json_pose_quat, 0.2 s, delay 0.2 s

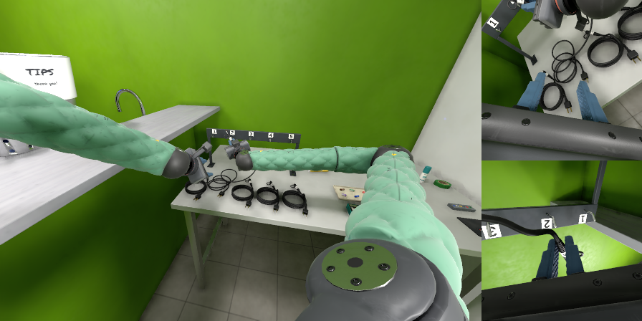R 752 -632 222, 90 -44 4, 43 85 -29, 12. L 631 -387 212, 40 -74 -54, -74 9 -67, 49. Camera 125 -73 542, 63 -63 -45, -70 -71 0
{"right": {"position": [0.752, -0.632, 0.222], "rotation": [0.672, 0.055, 0.689, -0.265], "gripper": 0.012}, "left": {"position": [0.631, -0.387, 0.212], "rotation": [0.036, 0.474, -0.739, 0.478], "gripper": 0.049}}

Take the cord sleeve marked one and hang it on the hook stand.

{"right": {"position": [0.764, -0.655, 0.224], "rotation": [0.641, 0.183, 0.685, -0.295], "gripper": 0.000}}
